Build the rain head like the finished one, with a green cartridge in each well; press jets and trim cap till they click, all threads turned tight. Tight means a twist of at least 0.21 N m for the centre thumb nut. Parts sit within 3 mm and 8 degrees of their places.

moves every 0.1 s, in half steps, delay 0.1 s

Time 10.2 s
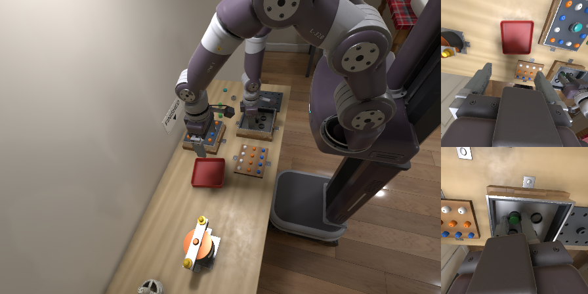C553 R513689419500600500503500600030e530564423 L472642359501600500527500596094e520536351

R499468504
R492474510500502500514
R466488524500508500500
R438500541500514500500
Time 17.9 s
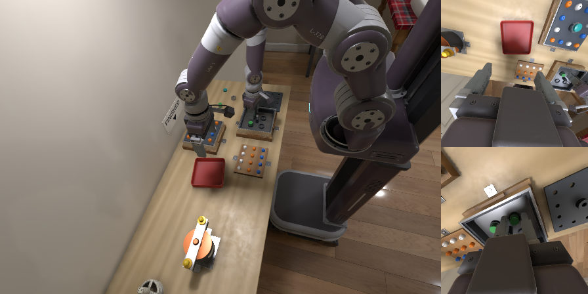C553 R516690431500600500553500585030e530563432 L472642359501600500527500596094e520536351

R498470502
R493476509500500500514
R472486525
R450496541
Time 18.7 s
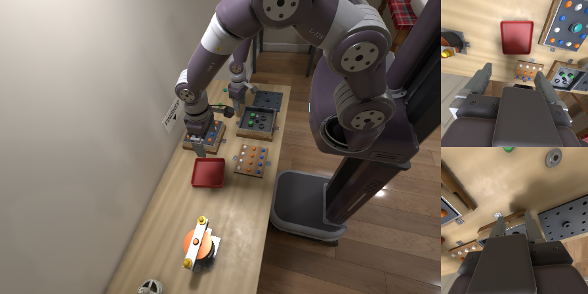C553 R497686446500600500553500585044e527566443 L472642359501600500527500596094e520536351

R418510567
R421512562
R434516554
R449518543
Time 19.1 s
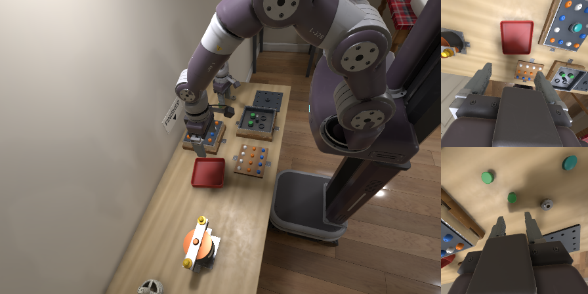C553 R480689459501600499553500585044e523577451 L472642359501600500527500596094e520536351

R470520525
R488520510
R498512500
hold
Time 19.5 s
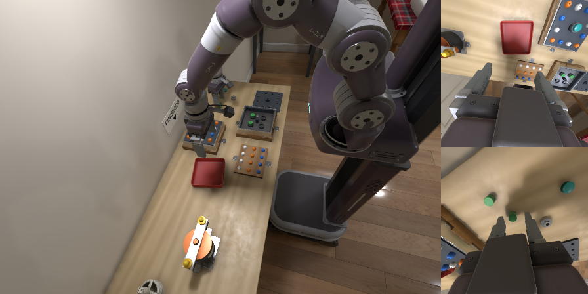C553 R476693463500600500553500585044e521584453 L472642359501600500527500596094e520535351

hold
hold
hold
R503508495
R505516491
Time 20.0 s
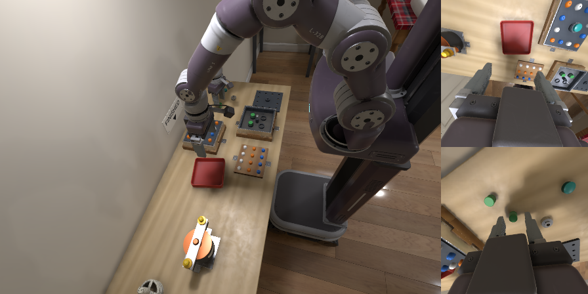C553 R476694462500600500553500585044e521584453 L472642359501600500527500596094e520536351

R503520493
R502518498
R502512500
R502502500
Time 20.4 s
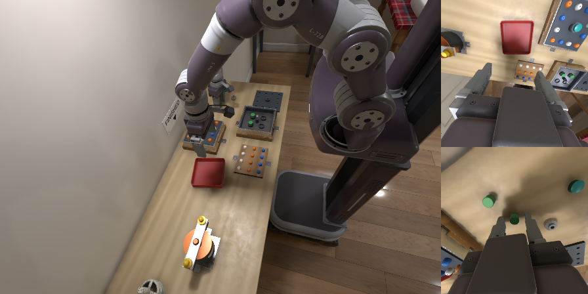C553 R476698461500600500553500585044e521588452 L472642359501600500527500596094e520536351

hold
R502498500500500500460
R502498500500500500460
R502498500500500500474
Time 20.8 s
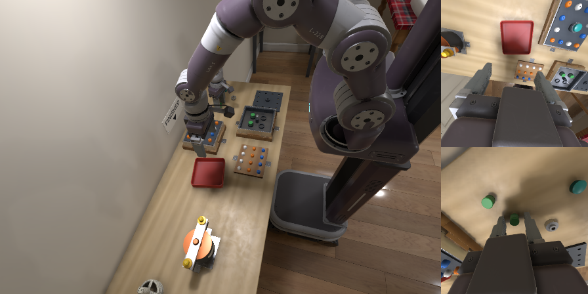C553 R476698461500600500553500585019e521588452 L472642359501600500527500596094e520536351

hold
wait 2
R506484497
R514468489
R535458468
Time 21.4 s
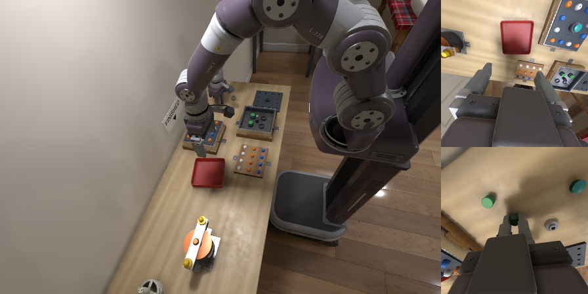C553 R476696461500600500553500585019e521584451 L472642359501600500527500596094e520536351

R556456446
R570456433
R577460430
R579464430
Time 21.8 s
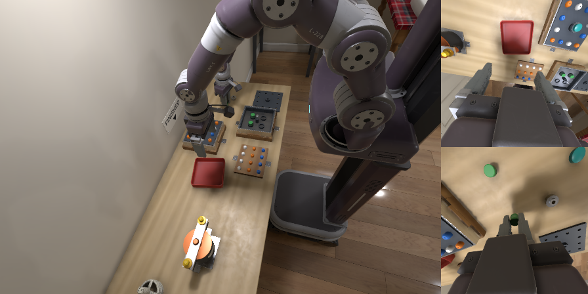C553 R488687449499600500553500585019e526568444 L472642359501600500527500596094e520536351

R577466430
R577464428e524444453 Le498504500
R577464428
R579464428
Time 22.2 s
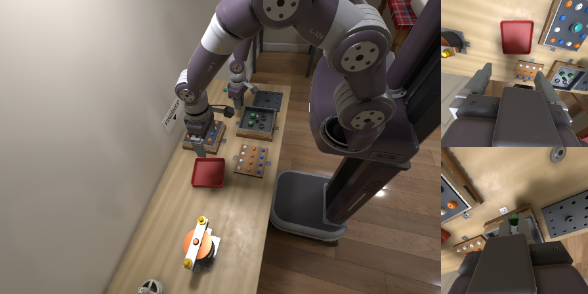C553 R505679434499600501553500585019e532555433 L472642359501600500527500596094e520536351

R577470430
R572488435
R561512445
R542538462
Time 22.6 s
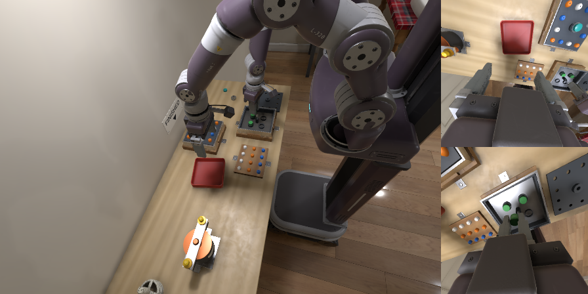C553 R520675420500600501553499585019e538551422 L472642359501600500527500596094e520536351

R525556477
R510550490
R506532497
R504514501
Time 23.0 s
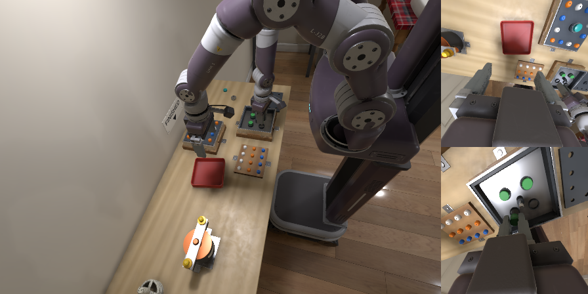C553 R524685416500600500553499585019e535559419 L471642359501600500527500596094e520536351

hold
hold
R502500500
hold
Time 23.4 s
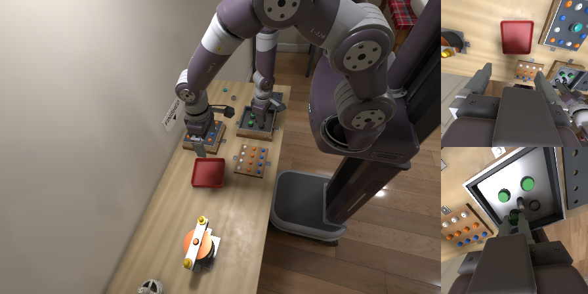C553 R525687416500600500553500585019e535560419 L472642359501600500527500596094e520536351

hold
hold
R504504501
R504512499
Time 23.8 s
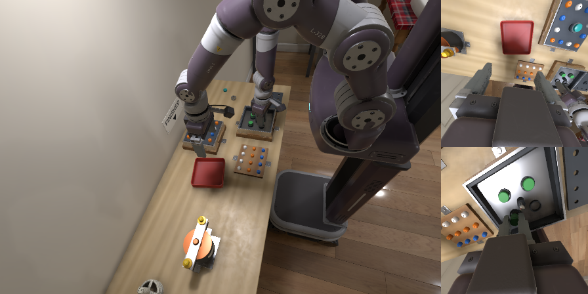C553 R525687416500600500553500585019e535561419 L472642359501600500527500596094e520536351

R502518500
R502518502
R504512501
hold
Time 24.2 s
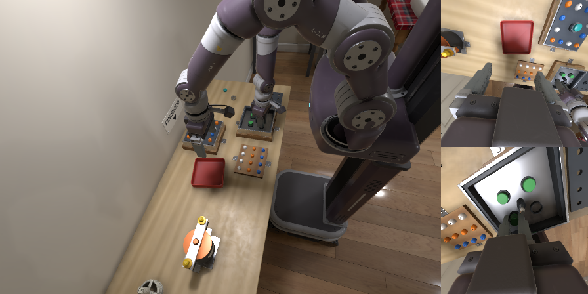C553 R525690416500600500553500585019e535564419 L472642359501600500527500596094e520536351

hold
hold
R502508500
R502512500
R502514500
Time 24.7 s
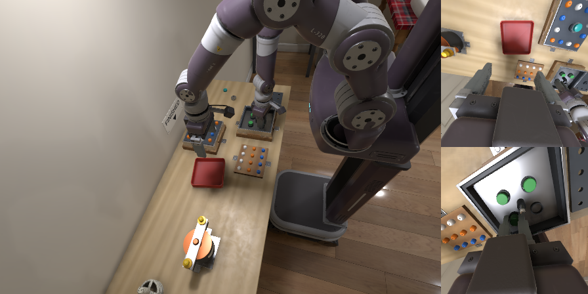C553 R525691416500600501553499585019e535564419 L472642359501600500527500596094e520536351

R502514500
hold
hold
R502506500
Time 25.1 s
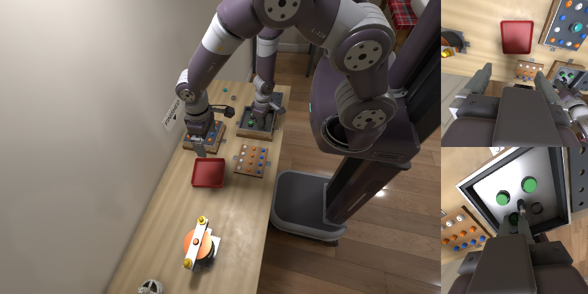C553 R525691415500600501553499585019e535565419 L472642359501600500527500596094e520536351

R502500500498500500511
R502498500
hold
hold
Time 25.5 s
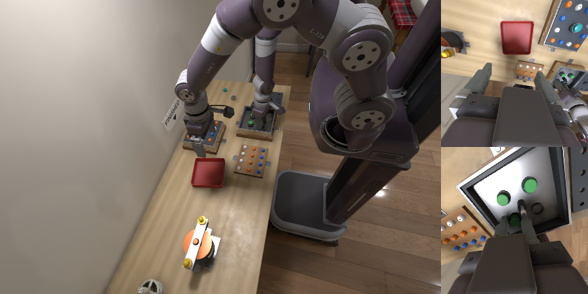C553 R524691415500600500553500585030e534564418 L471642359501600500527500596094e520536351

R504496501
R504484501
R502468502
R502454502e519460505
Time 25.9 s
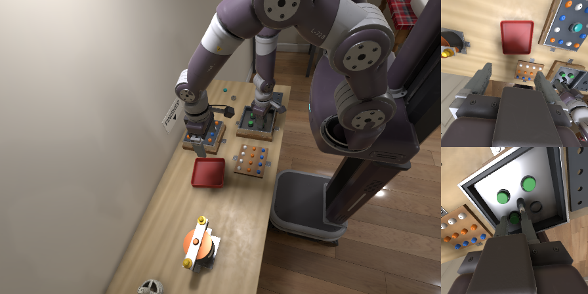C553 R525687415500600500553500585030e534561419 L472642359501600500527500596094e520536351

R500446502e528456507
R495460507e518468511
R480478516500498500514e503486516
R455494532500494500500e485504529
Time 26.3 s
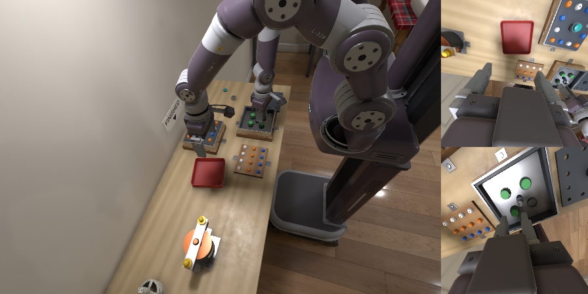C553 R523679417500600500552500585031e538554421 L472642359501600500527500596094e520536351

R433502548500492500500e475514541
R421510558502490500500e469526546
R418512563502490500500 Le496500501
R418512563500490500500
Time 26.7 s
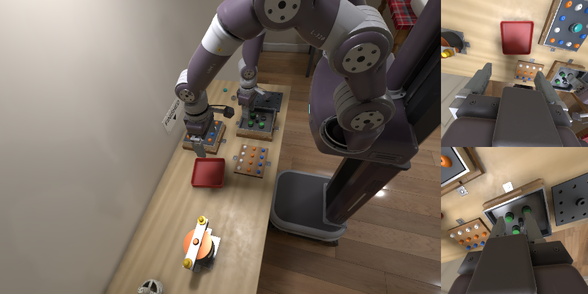C553 R506681428501600500546500589044e532558431 L472642359501600500527500596094e521536351

R415514561500490502500
R413516562502490502500
R414512564502492502500
R414512564502490502500
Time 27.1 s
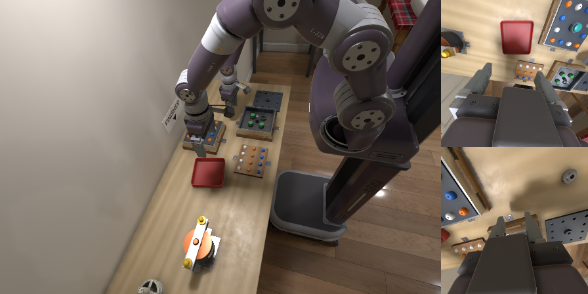C553 R487684441501600499540500592044e525568440 L472642359501600500527500596094e520536351

R416514563502490502500
R415516561500490502500
R417516559500492502500
R430518551503492504500
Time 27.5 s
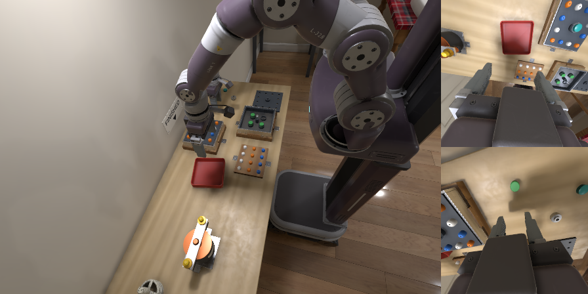C553 R469688454501600499533500594044e520584448 L472642359501600500527500596094e521536351

R444522542503490504500
R468522524
R490522510
R498512502
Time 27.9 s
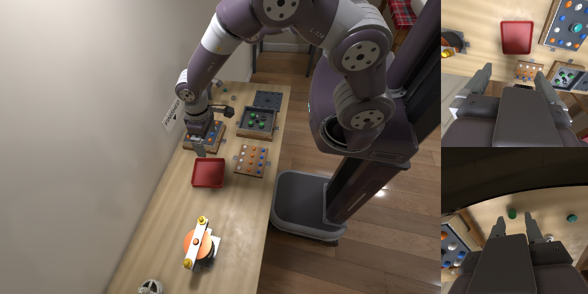C553 R461693460500600500529500596044e518598450 L472642359501600500527500596094e521536351

hold
hold
hold
hold
R503508493
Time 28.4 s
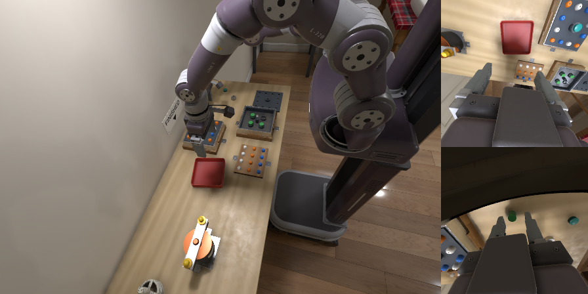C553 R460693460500600500529500596044e518598450 L472642359501600500527500596094e521536351

R502516489
R501520492
R501518496
R504510499
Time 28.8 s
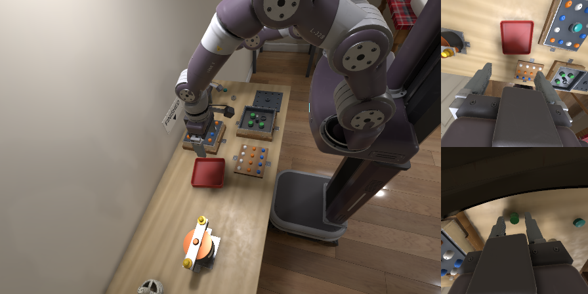C553 R460698459500600500529500596044e519603449 L472642359501600500527500596094e521536351

R504502499
hold
R502498500500500500460
R502498500500500500460
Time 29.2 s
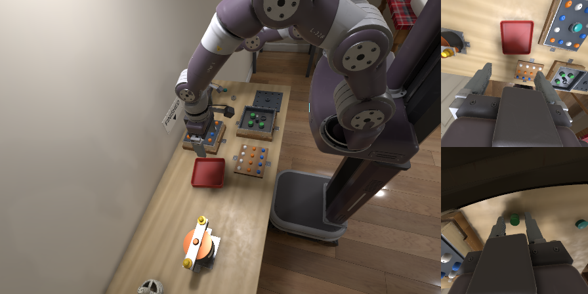C553 R460698459500600500529500596035e519604449 L472642359501600500527500596094e521536351

R502498500500500500465
hold
hold
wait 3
R506498501
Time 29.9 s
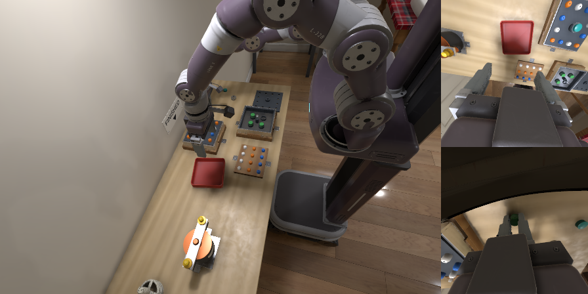C553 R460698459500600500529500596019e519604449 L472642359501600500527500596094e521536351

hold
hold
hold
R506484497
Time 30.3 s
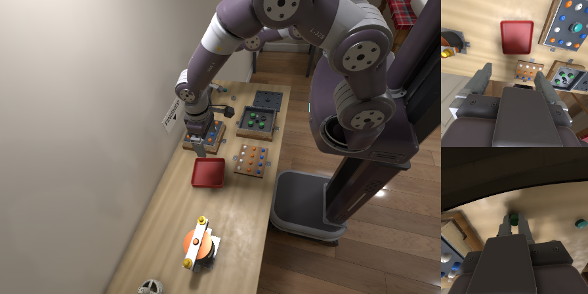C553 R461698459500600500529500596019e519603449 L472642359501600500527500596094e520536351

R515468493500498500500
R541458481500494500500
R571458467500490500500
R592464458500490498500
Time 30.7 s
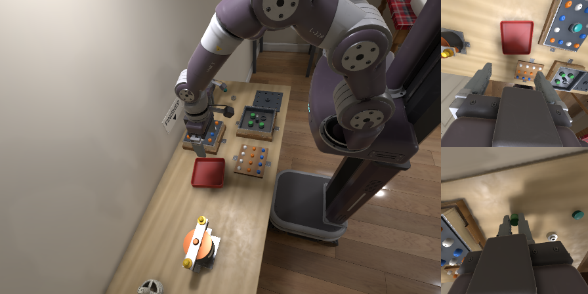C553 R468691455499600500525500597019e520585447 L472642359501600500527500596094e521536351

R600472454500490498500
R600476454500490498500
R600478454498490498500
R600478454498490498500
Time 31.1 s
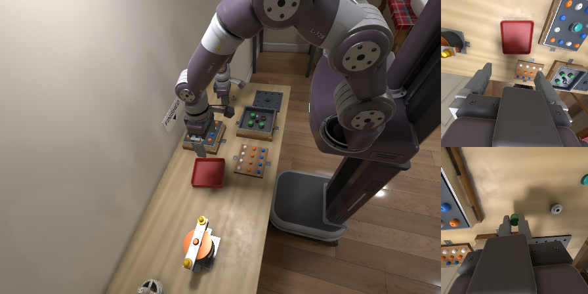C553 R490685445499600500518500598019e526568442 L472642359501600500527500596094e520536351

R600478454500490498500
R602478454500490498500
R602480454500490498500
R598480455500490498500
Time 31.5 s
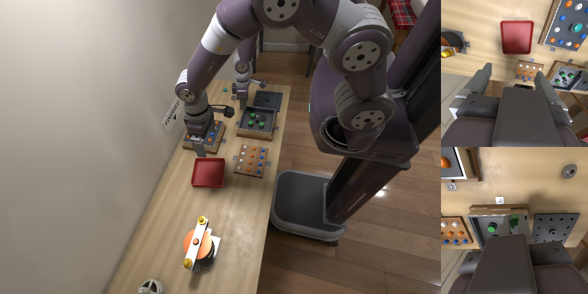C553 R511681436499600500510500599019e534557436 L472642359501600500527500596094e520536351

R590482458500490498500
R575490467498492498500
R556502474498492498500
R532522486
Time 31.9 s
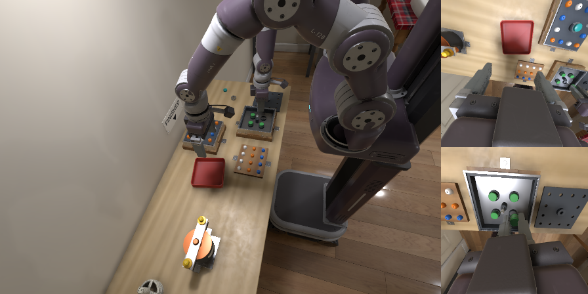C553 R527679428499600500504500600019e539552430 L472642359501600500527500596094e520536351

R513536494
R504534499
R502526500500500500500
R502512500
